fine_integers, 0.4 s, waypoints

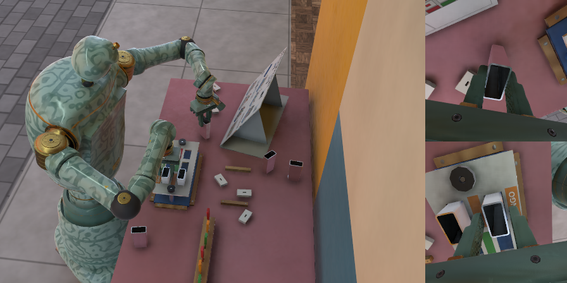R 392 -42 919, -1 0 -100, -98 -21 0, 36. L 430 274 909, -1 0 -100, -57 -82 0, 25. Base. Camera 918 -1088 2244, -22 67 -71, 94 33 1
39238,-4169,91869,-24398,19783,110,3581,42984,27360,90864,29962,-9432,-107,2483,0,0,0

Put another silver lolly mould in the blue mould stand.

39364,-7373,97127,-27515,15170,111,3881,41875,24324,97696,28835,-12433,-65,148,-6,-1,0
